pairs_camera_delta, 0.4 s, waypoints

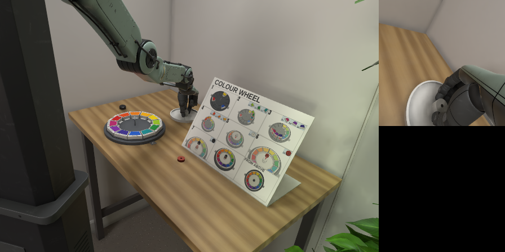R -21 -70 1379, -5 88 47, 32 -44 84, 23, tips 20 34 148, 30 75 150, 8 77 150, -14 49 78. Base. Camera 615, 5 -88 -47

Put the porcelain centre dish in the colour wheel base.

position x=+1 y=-21 z=-10 grip=-17 thumb thumb_x=+2 thumb_y=+24 thumb_z=-8 index index_x=-1 index_y=-13 index_z=-4 middle middle_x=+0 middle_y=-12 middle_z=-5 ring ring_x=+0 ring_y=+0 ring_z=-6 | base forward=+0 left=+0 turn_left=+0.0
